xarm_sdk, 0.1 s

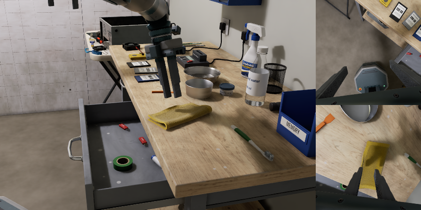R 453 -641 220, -10 -31 -94, -26 -91 33, 35. L 603 -39 432, 0 0 -100, 0 -100 0, 128. Camera -380 -1073 603, 79 46 -41, 51 -86 2
right.set_servo_cartesian([453.4, -641.0, 220.2, 160.7, 0.6, -16.5])
right.set_gripper_position(232)
left.set_servo_cartesian([603.0, -39.5, 431.9, -179.9, 0.1, 0.0])
left.set_gripper_position(850)

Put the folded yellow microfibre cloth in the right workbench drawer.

right.set_servo_cartesian([438.7, -642.9, 229.0, 164.6, 1.9, 0.6])
right.set_gripper_position(252)
left.set_servo_cartesian([603.0, -39.3, 431.9, -179.9, 0.1, 0.1])
